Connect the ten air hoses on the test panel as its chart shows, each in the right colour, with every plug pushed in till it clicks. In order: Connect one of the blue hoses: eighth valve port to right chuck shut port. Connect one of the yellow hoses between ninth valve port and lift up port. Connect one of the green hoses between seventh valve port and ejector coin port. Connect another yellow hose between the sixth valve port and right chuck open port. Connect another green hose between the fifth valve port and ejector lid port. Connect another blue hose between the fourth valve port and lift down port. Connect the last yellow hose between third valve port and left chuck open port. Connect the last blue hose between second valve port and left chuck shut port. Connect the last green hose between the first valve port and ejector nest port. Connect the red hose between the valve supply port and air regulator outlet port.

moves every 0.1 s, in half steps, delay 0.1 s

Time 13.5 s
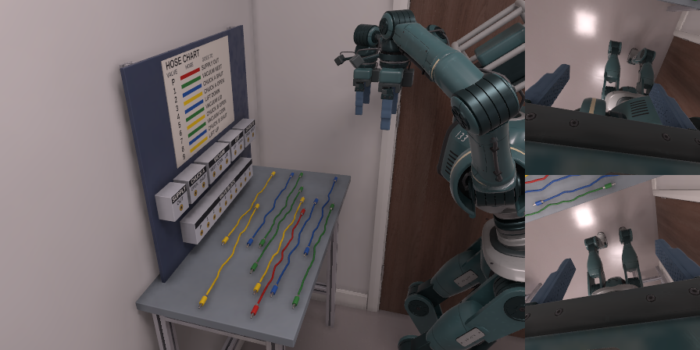C526 R571600569500600500539500592110e633558609 L570583492500600500539500592110e589553423

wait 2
L499500497500498500500
L495500491502496501500
L493500486504494502500
L490500483505492502500
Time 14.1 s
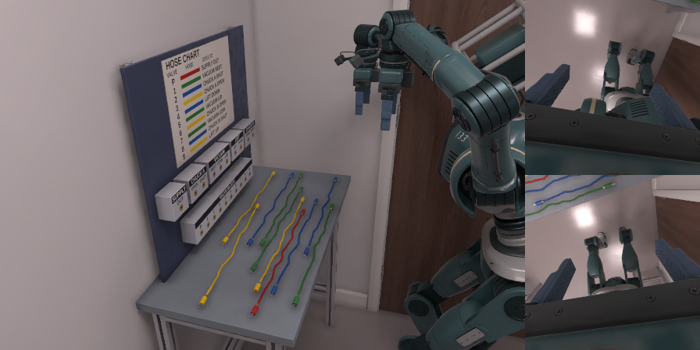C526 R571600569500600500539500592110e633558609 L569583490499600501536499593110e589554422

L486500476505490502500
L483502473508488501500
L481504468510486502500
L479506463510486502500
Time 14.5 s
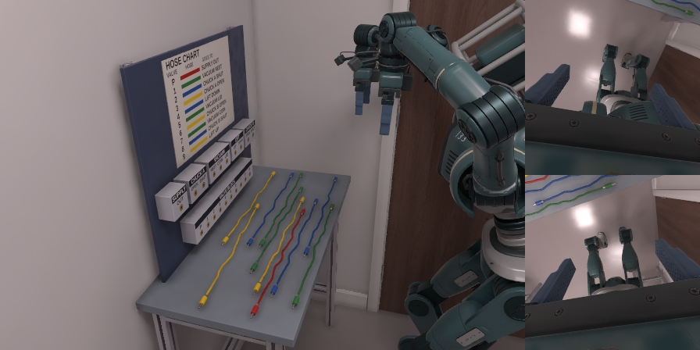C526 R570600569500600500539500592110e633558609 L566583485497600507528494596110e589558415

L478508460510484502500
L479510458513482501500
L478514455514480502500e512542453
L477518453514480502500e512548453
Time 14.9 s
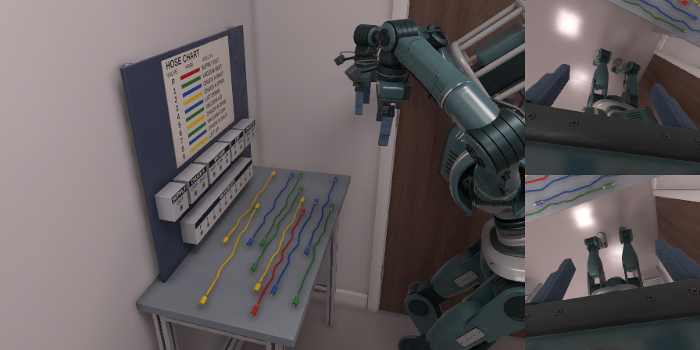C526 R570600569500600500539500592110e633558609 L561585476495599516516485598110e591566406

L477524453517480501500e509556454
L474528454518478499500e505566454
L475534456519478497500e501572457
L478538460519480495500e500578461
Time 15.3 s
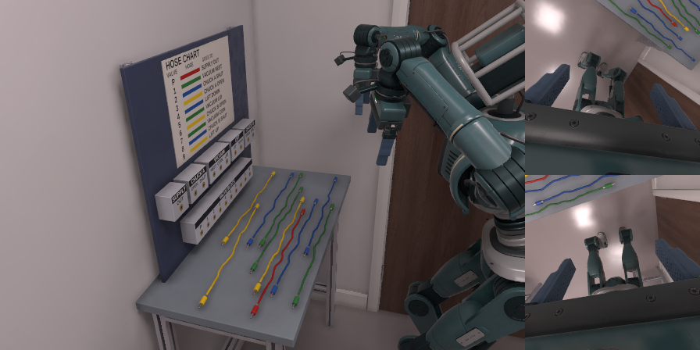C526 R571600569500600500539500592110e633558609 L556591466492596528500472596110e592580396

L478544466522480494500e500584465
L475550472523478493500e498590471
L473556477525478489500e492596479
L471560487524478484500e486600487
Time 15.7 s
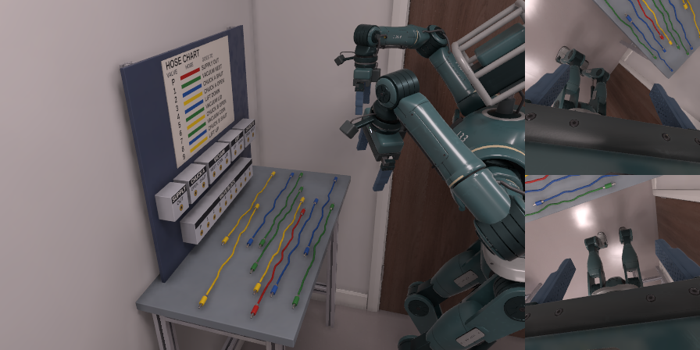C526 R571600569500600500539500592110e633558609 L551601460492590543483456588110e591599390

L470564498524480480500e478598499
L469562510519482476500e473588508
L470560519517484472500e468574519
L473554532515488472500e465564524
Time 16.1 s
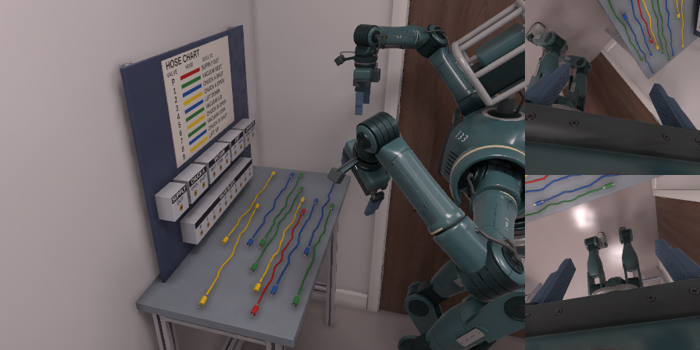C526 R570600569500600500539500592110e633558609 L544614461500583556464448577110e585618392

L475556542511490470500e460554531
L477552551506494472500e455548537
L482548562503498473500e449544545
L486546572499500473500e448534549
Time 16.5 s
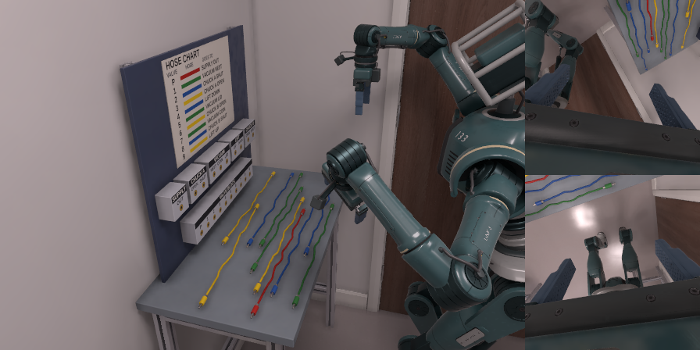C526 R571600569500600500539500592110e633557609 L539625472515578561449453572110e576629400

L491542579495502476500e445524555
L498538584492504479500e446516557
L503536589486506483500e444506563
L507532588482506486500e444496567
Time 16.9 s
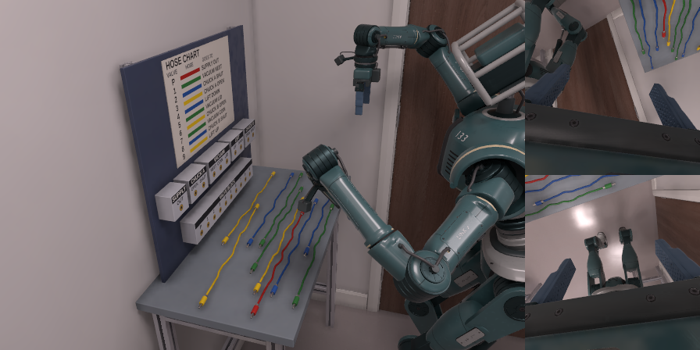C526 R571600569500600500539500592110e633558609 L538634490529578555445467576110e564633413

L510528587478506490500e449488567
L514526583476508494500e450474570
L516524579472508499500e453468571
L515524570470504504500e459464574
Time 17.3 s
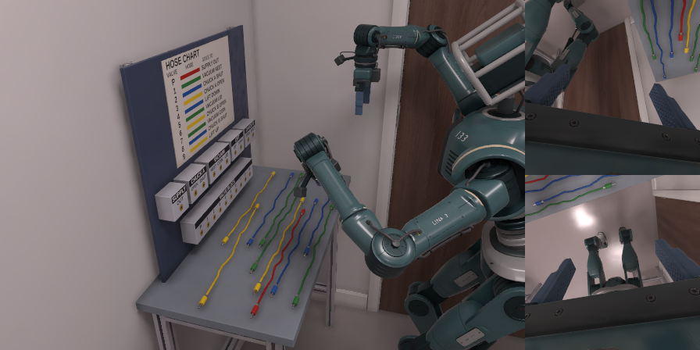C526 R570600569500600500539500592110e633558609 L542640509536586535448487584110e553628428

L516522564468504508500e464456572
L513522554467502511500e469448570
L507520544465500515500e476442564
L502516536465498520500e482436562
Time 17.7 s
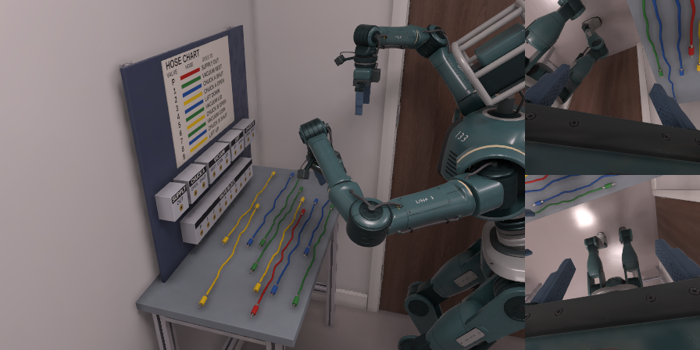C526 R570600569500600500539500592110e633558608 L544645520528595511449505586110e547618443

L498514530465496524500e489438561
L491512520466496527500e495436557
L484508512468494528500e500434555
L478502506469492530500e504440550
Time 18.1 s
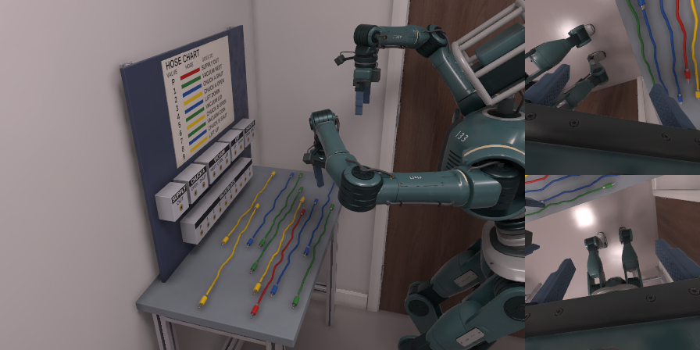C526 R571600569500600500539500592110e633558609 L542647524511599490444514582110e545604456

L476496500471492531500e508440545
L471492496474490534500e512442542
L468488493477490533500e516442538
L465484489477490532500e519446537
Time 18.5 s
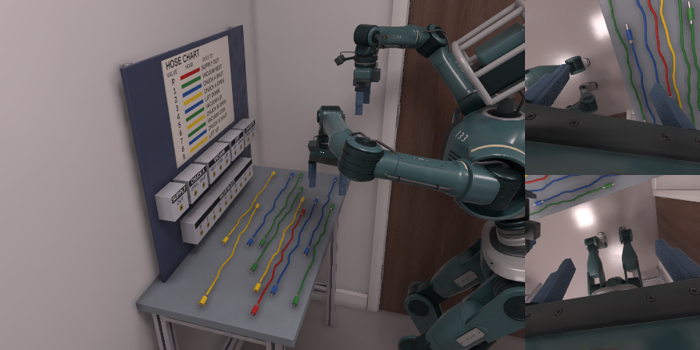C526 R571600569500600500539500592110e633558609 L536646523489595471435515574110e548591465

L465478489480490531500e519452532
L466476487483490530500e520454529
L469476486483492528500e519460526
L470474484486492527500e519464521
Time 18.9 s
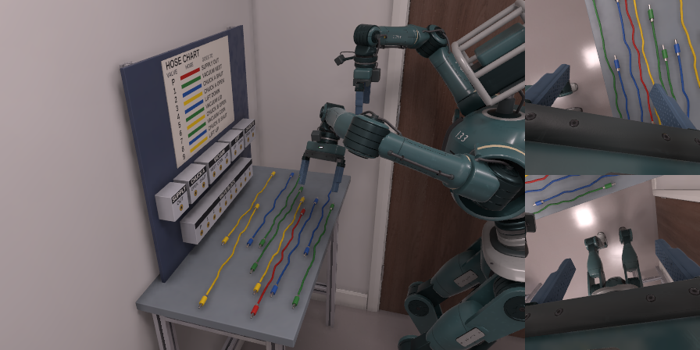C526 R571600569500600500539500592110e633558609 L529641521472586457427510567110e552582471

L473474486487492525500e518468519
L477474488490492522500e517472516
L482478490492494518500e516476514
L484482491494496515500e513482510
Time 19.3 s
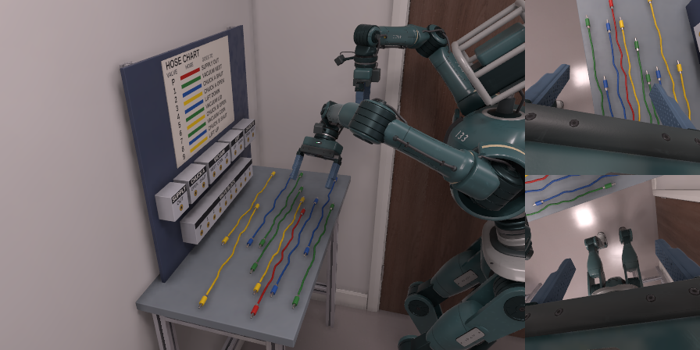C526 R571600569500600500539500592110e633558609 L524636518462577449422503562110e556576475

L487486494495498511500e509488508
L493490497498498505500
L496494498498498504500
hold
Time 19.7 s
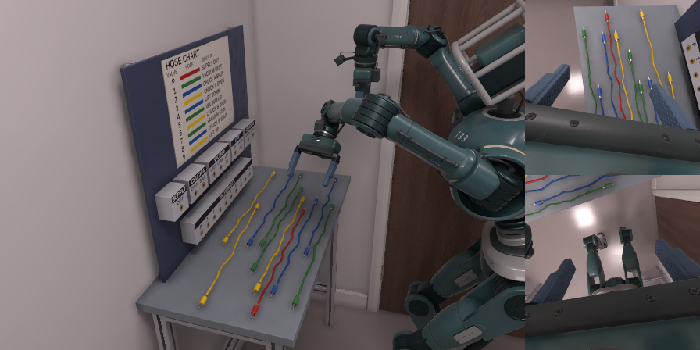C526 R571600569500600500539500592110e633558609 L522634517458573446421500561110e557574476

hold
hold
B504503501
B513509502
B525516504
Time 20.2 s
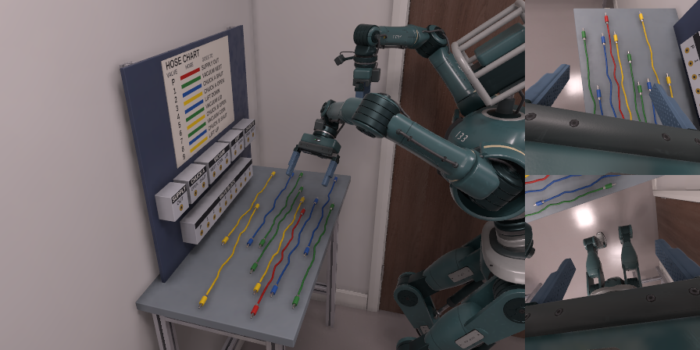C526 R569600568500600500539500592110e630558608 L520633516458573446421499561110e555574475

B536523506
B543529508
B548533509
B550534509
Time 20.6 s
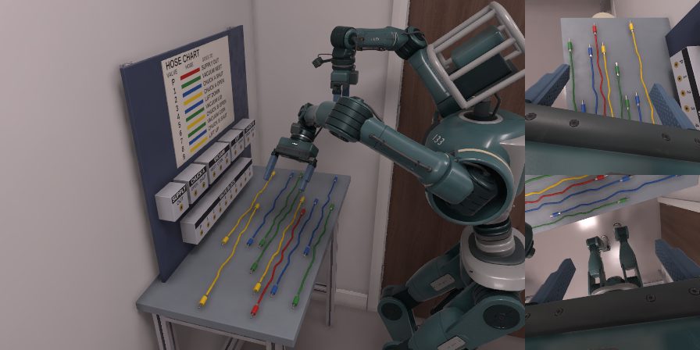C526 R543600561500600500537500593110e608558603 L496634508460573445419500559110e535574469

B550534508
B548532508
B542528507
B534522506
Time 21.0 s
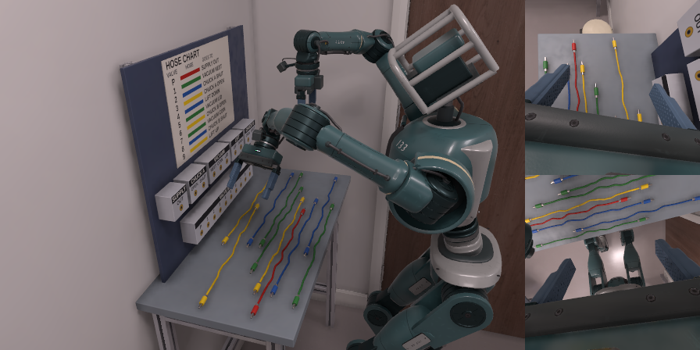C526 R520600554501600500535500594110e581558597 L474634500461573444418500557110e512574461

B523516504
B512509503
hold
hold
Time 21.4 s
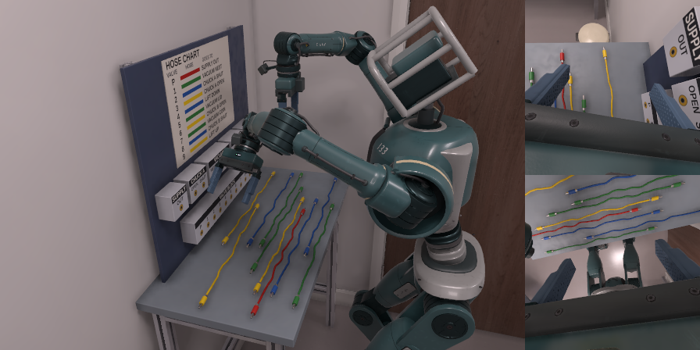C526 R512600551501600500534500594110e572558595 L467634497462573444417500556110e504574458

hold
hold
hold
hold
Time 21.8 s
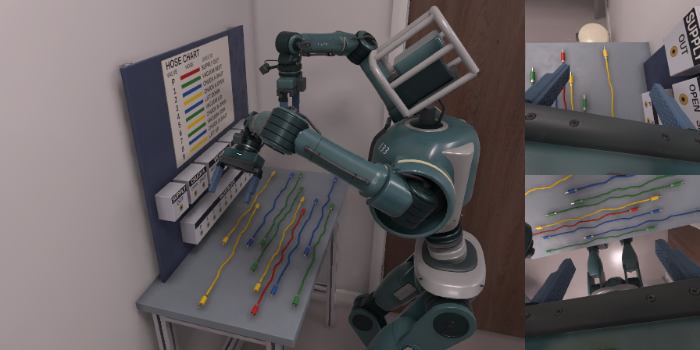C526 R513600552500600500534500594110e573558595 L467634497461573444417500556110e505574458

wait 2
R500508500e500508500 L500508500e500508500
R500524500e500524500 L500524500e500524500
R500540500e500538500 L500540500e500538500
R500550500e499546502 L500550500e497546501
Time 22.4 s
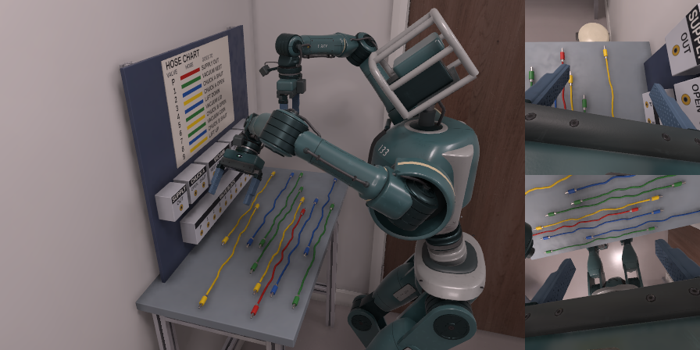C526 R513604551500600500534500594110e573562595 L467637497461573444417500556110e505578458

R500552500e498546504 L500552500e497548501
R500548500e499544502 L500548500e497544501
R499540502e500540500 L500540500e500540500
R500536500e500540500 L500538500e500538500
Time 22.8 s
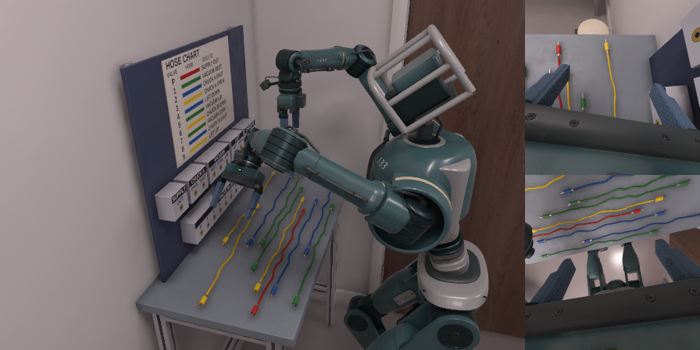C526 R513615552500600500534500594110e573572596 L467649497461573444417500556110e504588459

R500538500e500540500 L500538500e500540500
R500540500e501540498 L500540500e500540500
R500532500e502538496 L500532500e503536499
R500516500e502526496 L500516500e503524499
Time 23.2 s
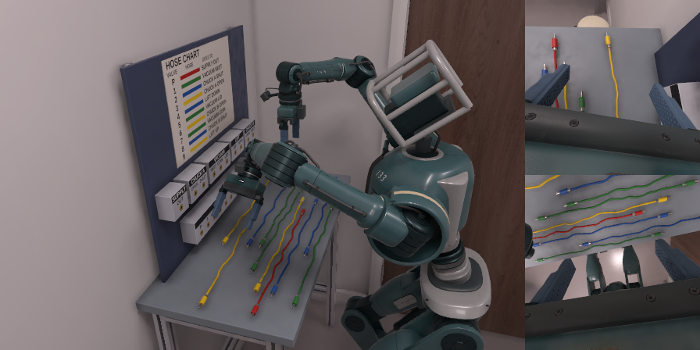C526 R513623552500600500534500594110e573580595 L467657497461573444417500556110e504596458

R500504500
hold
L500502500
hold
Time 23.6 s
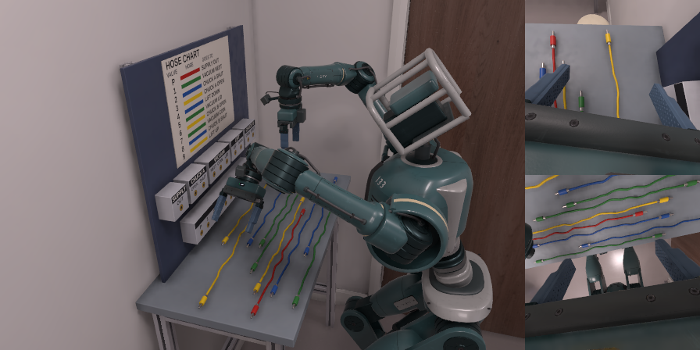C526 R513624551500600500534500594110e573581595 L467657497461573444417500556110e505597458

hold
R500512515505510502500 L502506505
R500526539511522505460 L503512512500500500460
R501538557516532509460 L505518518500500500460
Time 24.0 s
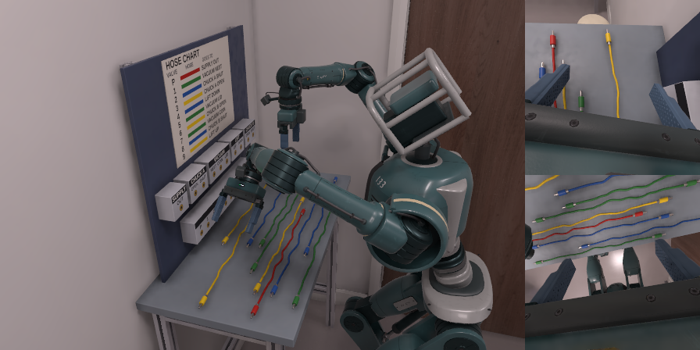C526 R513625554499600503539498592110e574581596 L467658498461573444417500556110e504598460

R500542565516534509460 L508520521500500500460
R500546570516534507460e524504519 L509522524500500500460
R501550577518534508460e524504519 L508524526500500500460
R502554580518534510460e523508523 L508526526500500500460
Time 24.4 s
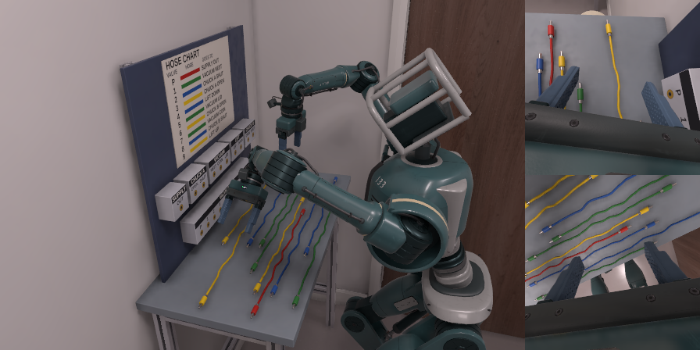C526 R513636570496598517563489577070e579583601 L469663503461573443417500556073e504601465

R502556584518534510460e519512526 L508528527500500500460
R503558589518534508463e513520530 L509528530500502500462
R503558589516532507500e505536537 L509528528
R504560589516534509500e502550545 L509528528
